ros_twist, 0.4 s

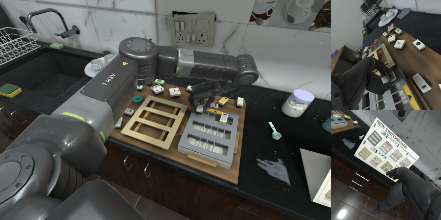R 308 -465 225, 0 0 -100, 97 24 0, 96, tips 15 -12 123, 21 106 124, 4 106 125, -13 107 122, -28 104 102. L 517 229 91, 0 0 -100, 27 -96 0, 19, tips 15 -28 124, 24 -62 125, 7 -62 126, -10 -42 56, -22 -42 51. Base. Head 38 44. Camera 69 48 544, 54 44 -71, 61 -79 -2

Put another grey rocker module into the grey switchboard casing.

right_twist: {linear: {x: 0.000, y: 0.000, z: 0.000}, angular: {x: 0.00, y: 0.00, z: 0.00}}
right_gripper: {position: 0.096}
right_thumb: {thumb_x: 0.000, thumb_y: 0.000, thumb_z: 0.000}
right_index: {index_x: 0.000, index_y: 0.000, index_z: 0.000}
right_middle: {middle_x: 0.000, middle_y: 0.000, middle_z: 0.000}
right_ring: {ring_x: 0.000, ring_y: 0.000, ring_z: 0.000}
right_little: {little_x: 0.000, little_y: 0.000, little_z: 0.000}
left_twist: {linear: {x: -0.004, y: 0.000, z: -0.007}, angular: {x: 0.00, y: 0.00, z: -0.04}}
left_gripper: {position: 0.004}
left_thumb: {thumb_x: 0.003, thumb_y: -0.001, thumb_z: 0.002}
left_index: {index_x: 0.000, index_y: 0.000, index_z: 0.000}
left_middle: {middle_x: 0.000, middle_y: 0.000, middle_z: 0.000}
left_ring: {ring_x: 0.001, ring_y: -0.004, ring_z: -0.001}
left_little: {little_x: 0.000, little_y: 0.000, little_z: 0.000}
cmd_vel: {linear: {x: 0.000, y: 0.000}, angular: {z: 0.000}}
head: {pan: 0.00, tilt: 0.00}
